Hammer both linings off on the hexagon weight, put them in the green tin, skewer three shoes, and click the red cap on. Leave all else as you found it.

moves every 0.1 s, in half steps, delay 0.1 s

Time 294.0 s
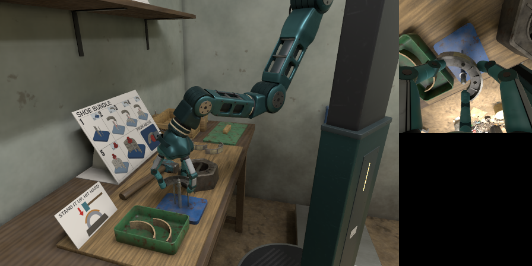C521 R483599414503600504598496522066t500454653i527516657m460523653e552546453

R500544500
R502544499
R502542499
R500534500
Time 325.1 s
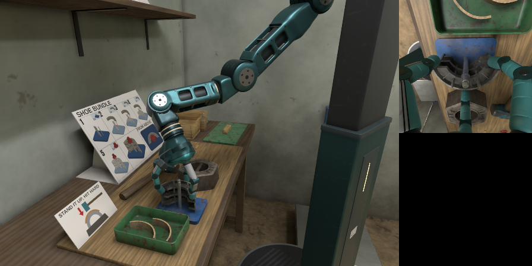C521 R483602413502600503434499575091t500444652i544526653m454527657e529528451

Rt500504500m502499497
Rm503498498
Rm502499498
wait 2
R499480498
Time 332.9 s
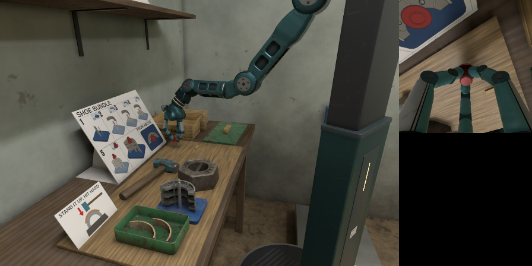C521 R469608530494600502597505523013t500487651i512507652m484509652e547543500

R507476417507462514500
R509478416506462513500
R508476414505462511500
R509476413505462511500
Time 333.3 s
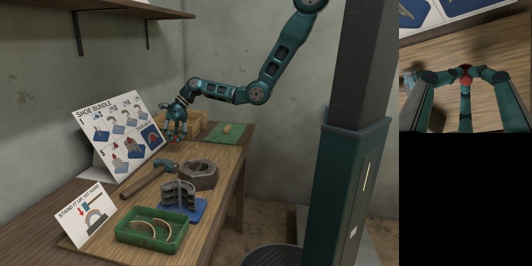C521 R470603512483598505586513549013t500487651i512507652m484509652e556550491

R509478413505462511500
R509480413506462508500
R509478412505462506500
R509476412504462505500
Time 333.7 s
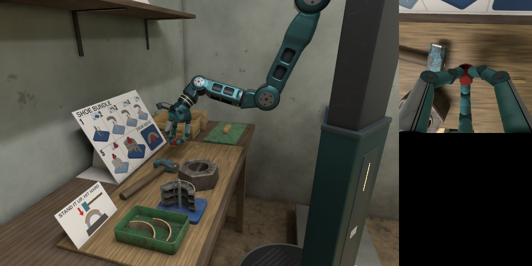C521 R472598493474597504568515572013t500487651i512507652m484509652e561553485

R510478411504462503500
R510478409503460501500
R510480409504460498500
R510478411505460496500
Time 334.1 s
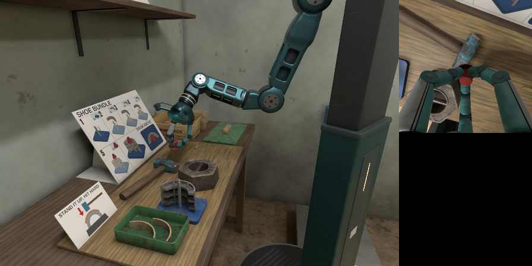C521 R474593474471596499544514589013t500487651i512507652m484509652e562554481

R510480411504462494500
R510480411505462491500
R510482411504462489500
R509482413506462488500
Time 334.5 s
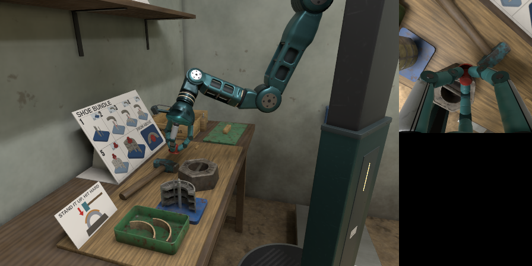C521 R476589457475597496521510597013t500487651i512507652m484509652e557552476

R511484413506464488500
R511484413506464486500
R511486413506464486500
R513488412506464486500
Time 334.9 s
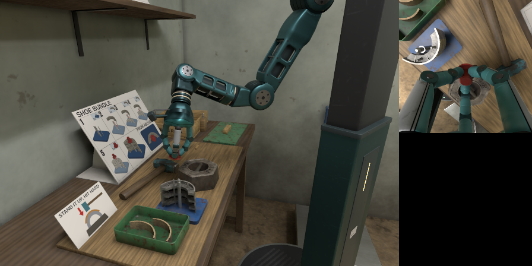C521 R479585436486599495491503599013t500487651i512507652m484509652e547547469

R515494411506464486500
R514500413506466486500
R509514436506476490500i469483476m533480474
R507528463504486494500
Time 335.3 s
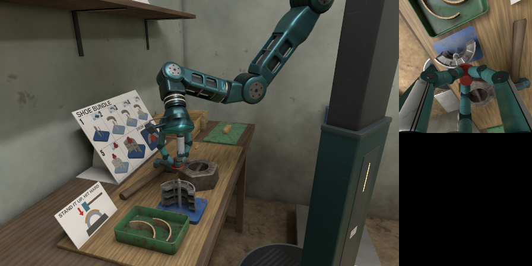C521 R482584417497600499465500594013t500487651i512507652m484509652e538538458

R504522485
hold
hold
Rt499524485i469483476m533480474
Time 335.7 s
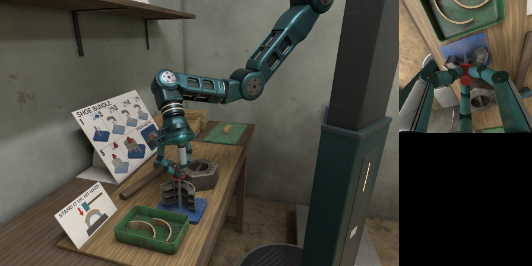C521 R482588412500600500459500591013t500487651i512507652m484509652e535536454

Rt499524485i469484476m533480474
R498504501t499524485i469484476m533480474
R499508503t499524485i469484476m533480473
R499510503t499524485i469484476m533480473
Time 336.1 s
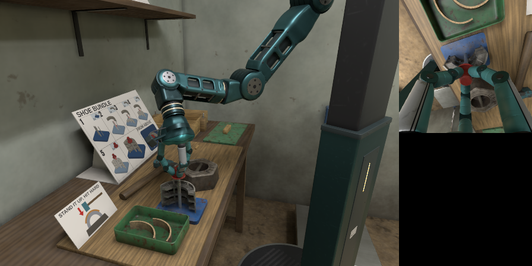C521 R482588412500600500459500591013t500487651i512507652m484509652e535536454

R501512502t499524485i469484476m533480473
R500512500t499524485i469484476m533480473
R500512500t499524485i468484476m533480473
R500510500t499524485i468484476m533480473
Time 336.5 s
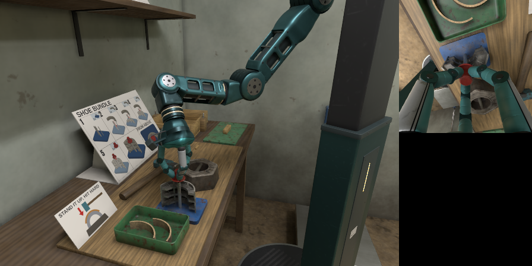C521 R482590412500600500459500591013t500487651i512507652m484509652e536536454

R500510500t499524485i468484476m533480473
R500510500t499524485i468484476m533480473
R500510500t499524485i468484476m533479473
R501510502t499524485i468484476m533479473
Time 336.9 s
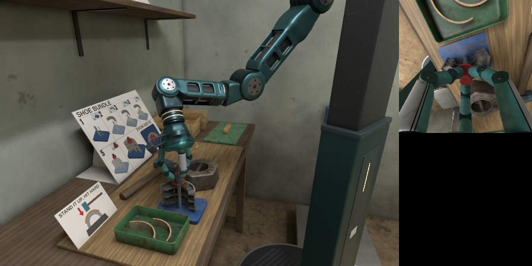C521 R482593412500600500459500591013t500487651i512507652m484509652e536536454

R501508502t499524485i468484476m533479473
Rt499524485i468484476m533479473
R498502501t499524485i468484476m533479473
Rt499524485i469484476m533479473
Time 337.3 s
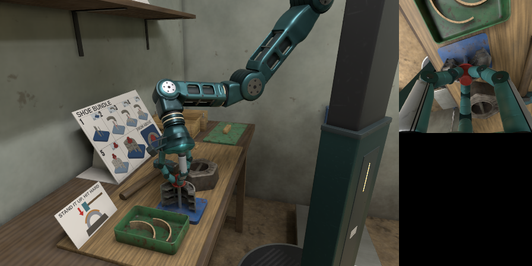C521 R482594412500600500459500591013t500487651i512507652m484509652e536536454

Rt499524485i469484476m533479473
Rt499524485i469484476m533479473
R500502500t499524485i468484476m533479473
R500506500t499524485i468484476m533479473
R501508502500498500500t499524485i468484476m533479473
R499508503t499524485i468484476m533479473
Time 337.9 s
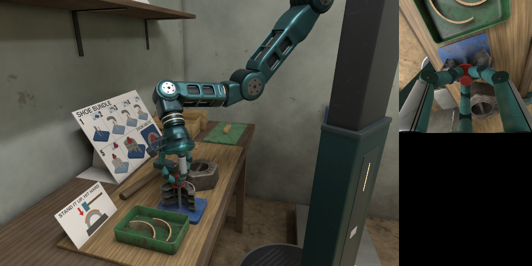C521 R482595412500600500459500591013t500487651i512507652m484509652e536536454

R499508503t499524485i469484476m533479473
R500510500t499524485i469484476m533479473
R498512501t499524485i468484476m533479473
R499514503t499524485i468484476m533479473
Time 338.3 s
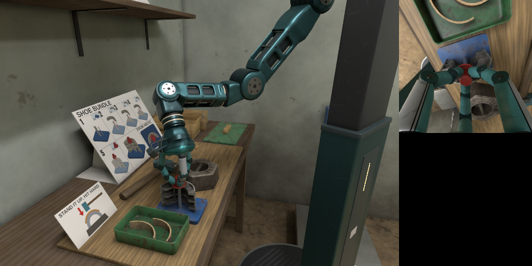C521 R482595412500600500459500591013t500487651i512507652m484509652e535536454

R501516502t499525484i468484475m533479472
R499516503t499525484i468484475m533479472
R499518503t499525484i468484475m533479472
R499518503t499526483i467483474m534478471
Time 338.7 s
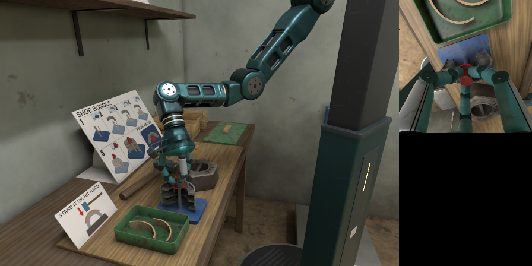C521 R482596412500600500459500591013t500487651i512507652m484509651e535535454

R499518503t499527483i466483473m535478470
Rt499527482i465482472m536477469
Rt500528481i465480469m536479470
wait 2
R499514503m537479470
R499510503
R499508503
R499504503
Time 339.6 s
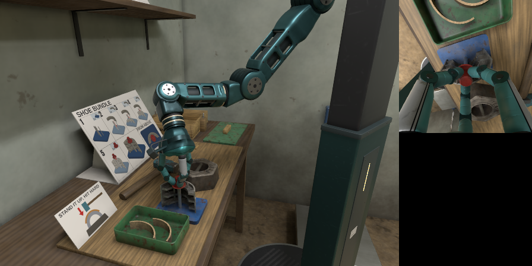C521 R482596412500600500459500591013t500488651i512507651m484509651e535535454

R499500503
R499498503
R499496503
hold
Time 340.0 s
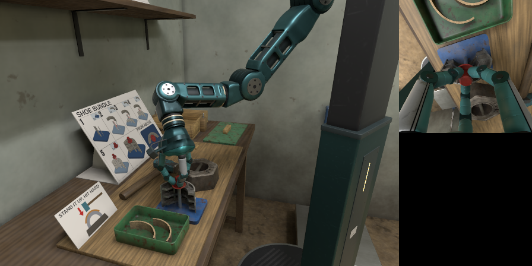C521 R482596412500600500458500591013t500488651i512507651m484509652e535536454

R499494503
hold
hold
R501498502
hold
R501498502
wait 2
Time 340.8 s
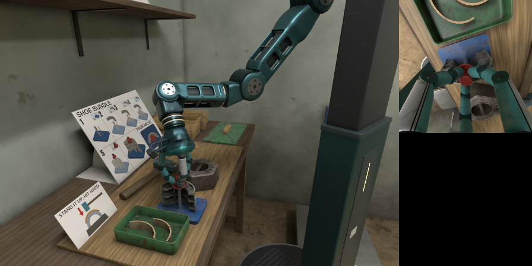C521 R482596412500600500459500591013t500488651i512507651m484509652e536536454

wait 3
R501500502t500520488i473485481m528484481
Rt500506497i491495496m509495496
Rt500499500i501500500m500500501
Rt500499500m499500500
Rt500499499i501500499m499501499
Rt500499499i501501499m498501499
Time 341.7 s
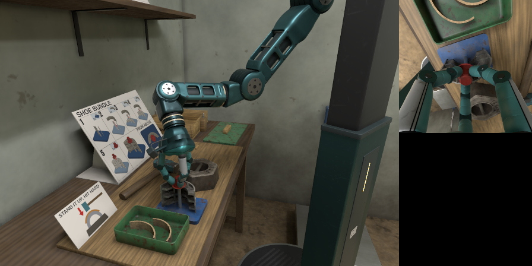C521 R482595412500600500459500591018t500485652i514508652m482510653e536536454

R500500500t500493500i506503500m495503500
Rt500485501i513507500m489506500
Rt500481501i516509500m486508500
Rt500483500i515509500m486508500
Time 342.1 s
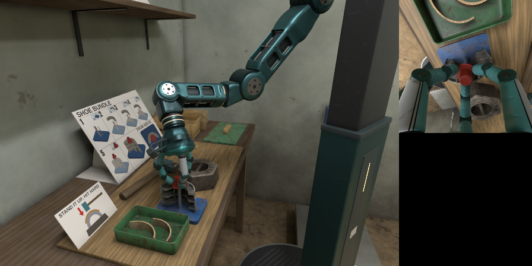C521 R482595412500600500459500591037t500474652i522513652m475514652e536536454

Rt500490500m491505500
Rm497502500
hold
hold
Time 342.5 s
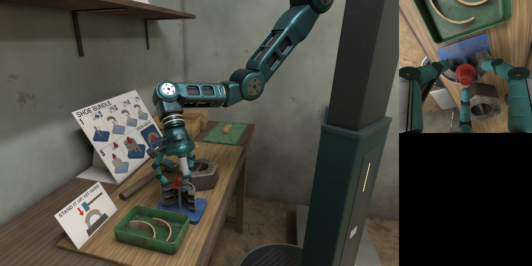C521 R482595412500600500459500591063t500460652i535520652m465520652e536536454

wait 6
R500496500
R501484502
R499468503
R499454503
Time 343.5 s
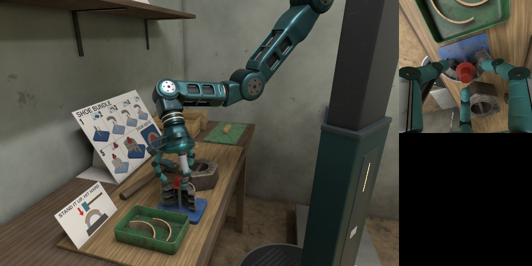C521 R482593412500600500459500591063t500460652i535520652m465520652e536536454

R503448505499502503500
R512454525497510508500
R522466545494516512500
R528480558494520514500
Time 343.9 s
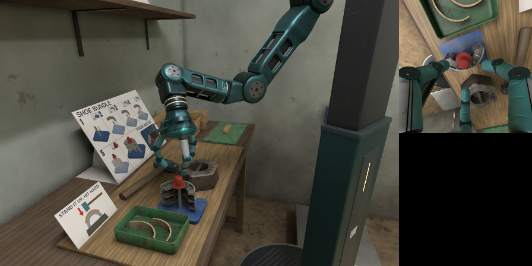C521 R484583415496600499463500593063t500460652i535520652m465520652e538538456

R529490561494522516500
R531492569493524519500
R533486573492526521500
R534484575492528521500
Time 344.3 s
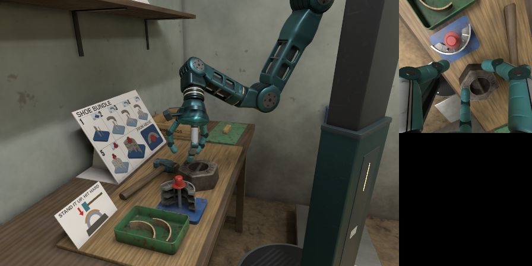C521 R490580429482598495479501598063t500460652i535520652m465520652e552549466

R535484572492526520500
R529486560494522516500
R521490543497516512500
R510494522499508507500
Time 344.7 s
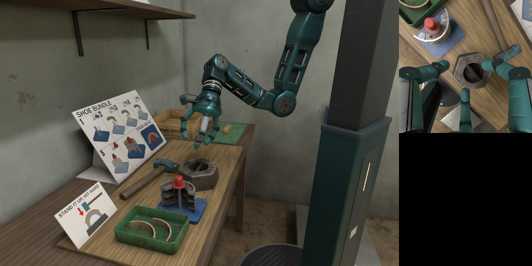C521 R496577443468594494496505600063t500460652i535520652m465520652e569555474

hold
hold
hold
hold
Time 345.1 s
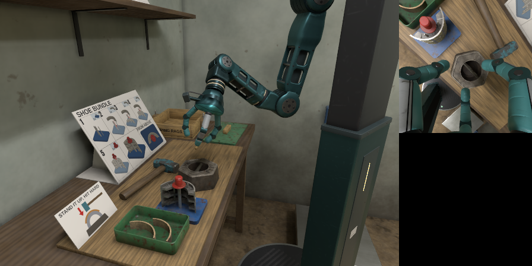C521 R497576445466594494498505600063t500460652i535520652m465520652e573556475

hold
R500500500
hold
hold
